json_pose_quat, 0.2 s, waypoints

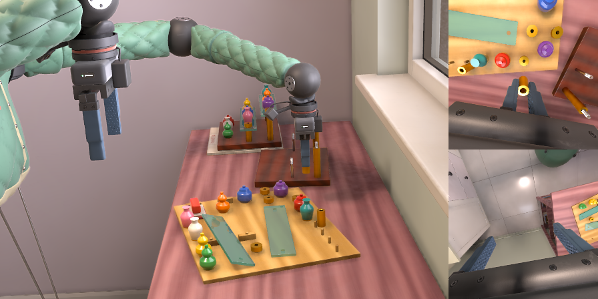R 524 -525 1181, 0 0 -100, 0 100 0, 110. L 858 169 883, 0 0 -100, 4 100 0, 18. Base. Camera 755 -1461 1463, -6 95 -31, 100 4 -7
{"right": {"position": [0.524, -0.525, 1.181], "rotation": [0.001, 0.000, -1.000, -0.001], "gripper": 0.110}, "left": {"position": [0.858, 0.169, 0.883], "rotation": [0.001, 0.019, 1.000, -0.001], "gripper": 0.018}, "base": [0.000, 0.000, 0.000]}

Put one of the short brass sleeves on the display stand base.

{"right": {"position": [0.524, -0.525, 1.180]}, "left": {"position": [0.856, 0.224, 0.886], "rotation": [0.000, 0.019, 1.000, 0.000], "gripper": 0.014}, "base": [0.000, 0.000, 0.001]}
